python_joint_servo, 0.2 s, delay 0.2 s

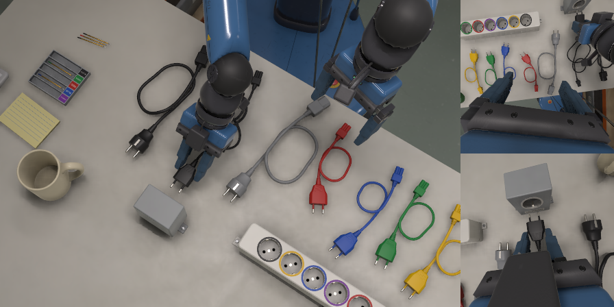R joints -20 16 57 -31 -46 55, 615 -113 851, 58 -19 -79, -32 -95 0, 34. L joints -9 5 112 6 -99 155, 510 127 1035, 29 -15 -95, -58 -81 -5, 94. Torso joints 831. Camera 908 46 1962, -29 -8 -95, -26 96 0
right.servo_j([-0.345, 0.284, 0.991, -0.548, -0.810, 0.960])
right.gripper.move(0.034)
left.servo_j([-0.150, 0.088, 1.949, 0.108, -1.723, 2.697])
left.gripper.move(0.094)
torso.move(0.831)

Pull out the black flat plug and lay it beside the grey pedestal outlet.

right.servo_j([-0.343, 0.291, 0.979, -0.530, -0.817, 0.946])
right.gripper.move(0.000)
left.servo_j([-0.150, 0.089, 1.948, 0.107, -1.723, 2.697])
